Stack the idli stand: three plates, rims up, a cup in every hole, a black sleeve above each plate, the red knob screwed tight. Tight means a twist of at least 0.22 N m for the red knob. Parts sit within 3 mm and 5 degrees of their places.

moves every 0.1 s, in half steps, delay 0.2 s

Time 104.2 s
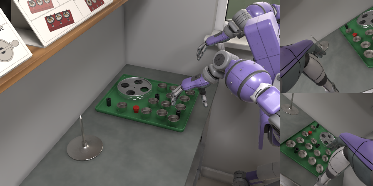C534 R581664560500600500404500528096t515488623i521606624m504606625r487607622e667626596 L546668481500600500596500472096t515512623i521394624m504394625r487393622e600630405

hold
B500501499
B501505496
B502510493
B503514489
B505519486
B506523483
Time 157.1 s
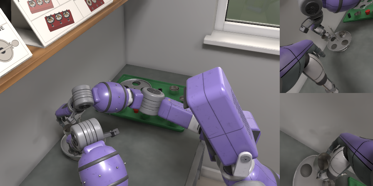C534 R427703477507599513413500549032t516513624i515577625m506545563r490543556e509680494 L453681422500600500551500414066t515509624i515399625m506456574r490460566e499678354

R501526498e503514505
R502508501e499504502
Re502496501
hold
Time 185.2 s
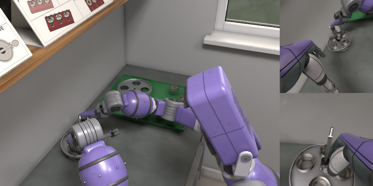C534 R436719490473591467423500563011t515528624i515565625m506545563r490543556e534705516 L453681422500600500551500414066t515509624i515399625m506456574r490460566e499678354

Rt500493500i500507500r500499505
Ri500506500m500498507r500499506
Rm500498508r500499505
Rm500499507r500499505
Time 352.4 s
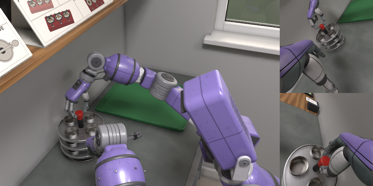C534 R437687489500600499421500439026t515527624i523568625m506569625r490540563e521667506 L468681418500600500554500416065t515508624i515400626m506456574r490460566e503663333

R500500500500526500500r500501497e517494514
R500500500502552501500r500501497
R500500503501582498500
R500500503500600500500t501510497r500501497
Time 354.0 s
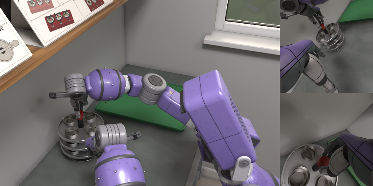C534 R436687489500600500497500600028t516525624i524569625m507568625r490543556e508657484 L468681418500600500554500416065t515508624i515400626m506456574r490460566e503663333

R500502500500418500500t500498500i500504500m500504500
R500500500500400500500t500497500i500502500
R502500501500392500500m500502500e564516578
R500498500498394499500t499498500i500501500r500498504
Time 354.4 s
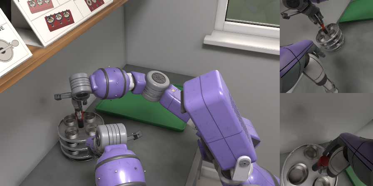C534 R436687489500600500456500590034t517523624i524572625m507572625r490543556e517659498 L468681418500600500554500416065t515508624i515400626m506456574r490460566e503663333

R501498498497394500500m499501500r500497506
R498500499499394502500t498499500r500497507
R500500500499392502500t498500500r500499507
R500500500497392500500t499505500i500496500m500496500e505516509
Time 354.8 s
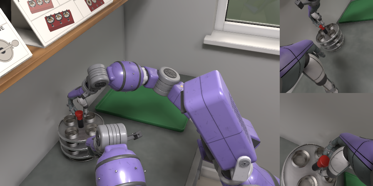C534 R437687489501600500406501533037t516521624i524573625m506573625r490540560e526664509 L468681418500600500554501416065t515508624i515400626m506456574r490460566e503663333

R499498502497396500500
R497498500499414502500m500496500
R498502499499438502500t500501500i499500500m501500500
R501500498499474502500t500504499i499499500m500499499r500500499
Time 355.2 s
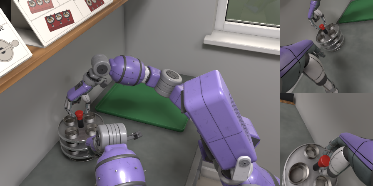C534 R437687489501600500409500459031t515525624i524571625m506571625r490540566e524667508 L468681418500600500554500416065t515508624i515400626m506456574r490460566e503663333

R500500500502510501500t500509498i499497500m500496499r500500497
R502500501503550500500t501513497i500495499m499494498
R500500500501582498500i500495499r500500497
R500500500500600500500t501512497i499493498m500493498r500500497e526480513
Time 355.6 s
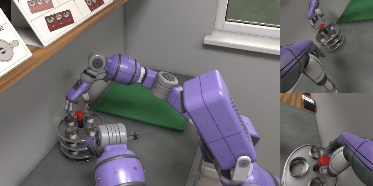C534 R437687489500600500414500450028t515527624i523569625m506570625r490540564e524667509 L468681418500600500554500416065t515508624i515400626m506456574r490460566e503663333

R500500500499604502500
R499500502499606502500m500493498r500501497
R499500502500606500500r500501497
R499498502500608500500t501512497e457468451
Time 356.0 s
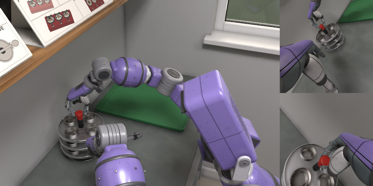C534 R437687489500600500402500519026t515528624i524569625m506569625r490540561e526663509 L468681418500600500554500416065t515508624i515400626m506456574r490460566e503663333

R500498503500606500500r500501497
R500500503500604500500
R500500503500606500500i499494499m500495499e437484415
R502500501503588500500t500506499i500498500m500498500r500500501
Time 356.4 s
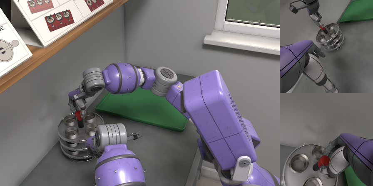C534 R436687489500600499452501588026t516527624i524568625m506568624r490542557e516658497 L468681418500600500554500416065t515508624i515400626m506456574r490460566e503663333

R502500501503560500500t500501500i500501500m500501500
R503500502500524500500t500499500i500502500m500501500
R503500502500488500500t500499500i500502500m500502500
R500500503500450500500t500499500i500503500m500503500
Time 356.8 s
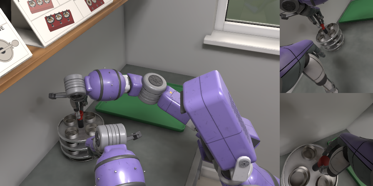C534 R436687489500600500496500600029t516525625i524569625m506569625r490542558e508657484 L468681418500600500554500416065t515508624i515400626m506456574r490460566e503663333

R499500502500418500500t499498500i500504500m500504500e552500574
R500500500498400499500t499498499i500502500m500502500
R501500498498394499500
R501500498499394502500t500498500r500499503
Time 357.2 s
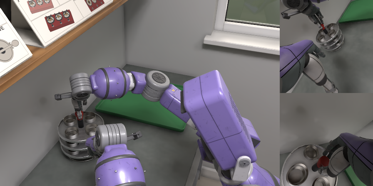C534 R436687489500600501455499590035t516523625i524573625m506572625r490542558e517658498 L468681418500600500554501416065t515508624i515400626m506456574r490460566e503663333

R501500498499392502500t500498500m500501500r500499505e552528556
R500500500497392500500i500501500r500499506
R498498499497392500500t499500500r500499506
R498498499499396502500t499504500i500496500m500496500
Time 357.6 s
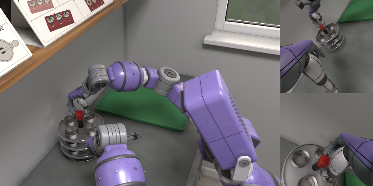C534 R437687489501600500405500532037t516520624i524573625m506573625r490541561e527664509 L468681418500600500554500416065t515508624i515400626m506456574r490460566e503663333

R500500500499396502500
R500500500499412502500t500504500e474504482
R498500499499438502500t500504500i500501500m500501500
R500498500500464500500t500499500i499500500m500500501
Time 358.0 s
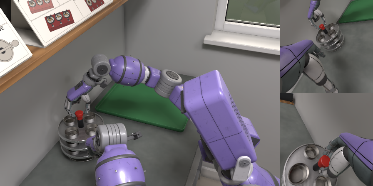C534 R437687489500600500409500458032t515524624i524570625m506570625r490540566e524667508 L468681418500600500554500416065t515508624i515400626m506456574r490460566e503663333

R500500500t500503500i500498500m500498500r500501499
Rt501509498i499494499m500494498r500500497
Rt501513497i500493499m500492498
Rr500500497
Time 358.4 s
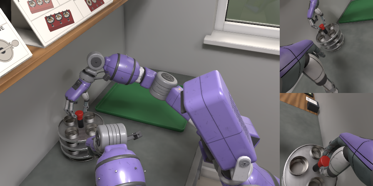C534 R436687489500600499421500439029t515525624i524569625m506570625r490540566e521667506 L468681418500600500554500416065t515508624i515400626m506456574r490460566e503663333

R500500500502510501500t501512497i499493499m500493498r500500497
R500500500500526500500t501513497m500493498
R502500501500552500500r500500497
R502500501500582500500r500501497
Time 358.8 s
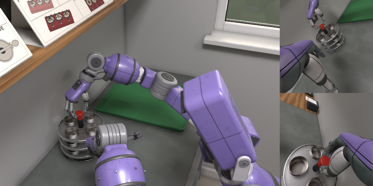C534 R436687489500600500416500446026t515527624i524567625m506568625r490540561e523667507 L468681418500600500554500416065t515508624i515400626m506456574r490460566e503663333

R502500501500600500500e529482515
R502500501500604500500t502512497r500501497
R500500503500606500500
R500502503500606500500t501510497r500501498e465484467
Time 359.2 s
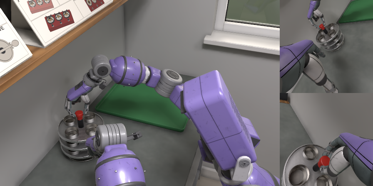C534 R437687489500600500400500500026t515528624i524568626m507569625r490541558e527664510 L468681418500600500554500416065t515508624i515400626m506456574r490460566e503663333

R502500501500604500500r500501499
R502500501501608498500t499508498i499495498m499495498r500502499
R502502501501606498500t499510497i499494498m499494498e441472426
R502500501501608498500t499512497
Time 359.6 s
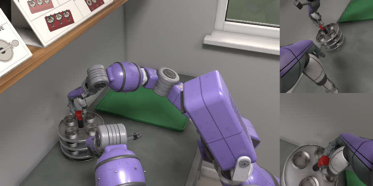C534 R436687489499600499428500570026t516527624i524568626m507568625r490542556e519660501 L468681418500600500554500416065t515508624i515400626m506456574r490460566e503663333

R502500501500588500500t500506499i500497500m500497500
R502500501500562500500t500501500i500500501m501501500r500499500
R504500501501524498500t500499500i500501500m501502500
R502502501501488498500t500499500i500502500m500503500e510494510
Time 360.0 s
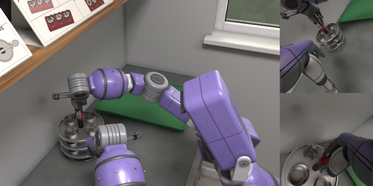C534 R436687489499600500490500599027t516526624i524568625m506568625r490543555e508658485 L468681418500600500554500416065t515508624i515400626m506456574r490460566e503663333

R500502503500450500500t500498500i500503500m500503500
R502500501500418500500t500497500i500504500m500504500
R500500500499400502500t500497500
R500500500497394500500i500502500r500500501e562518577
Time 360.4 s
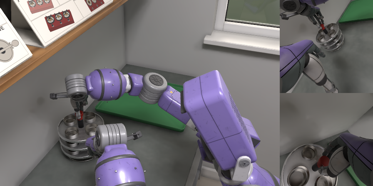C534 R437687489500600501473500596032t516523624i524571626m506571625r490543555e514658494 L468681418500600500554500416065t515508624i515400626m506456574r490460566e503663333

R500500500498394499500t499498500m500501500r500499505
R501498498500392500500
R498500499499394502500r500499505
R500500500497394500500t499501500i500499500m500499500r500499507e521520524
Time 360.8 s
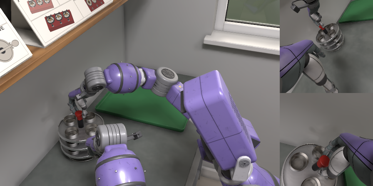C534 R437687489501600500414500550038t516521624i524573626m507573625r490542558e525663507 L468681418500600500554500416065t515508624i515400626m506456574r490460566e503663333

R500498500497396500500t499505500i500494500m500495500
R499496502499394502500
R497500500499412502500t500505500i500495500m500495500
R498500499499438502500t500501500i499497500m500499500
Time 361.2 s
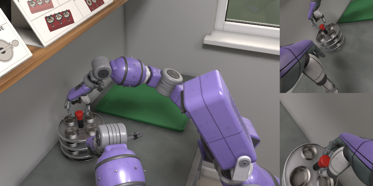C534 R437687489501600500403501475033t515523624i524571626m507571625r490541566e525667509 L468681418500600500554501416065t515508624i515400626m506456574r490460566e503663333

R501500498499476502500t501504499i499496499m500498499r500500499
R503500500500512500500t501510497i499495498m500496498r500500497
R502500501500550500500t501511497i499495498
R502500501501582498500t501507499r500500497e536488523
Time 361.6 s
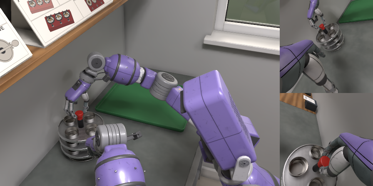C534 R436687489500600499418500443028t515525624i524568626m506569625r490541566e523668507 L468681418500600500554500416065t515508624i515400626m506456574r490460566e503663333

R502500501500600500500t501508499m499495499r500500497
R500500500500604500500t501509498i499494499m499494498
R499500502500604500500t501510497i499493498m499493498r500500497
R500500503502608501500r500501497e470470467
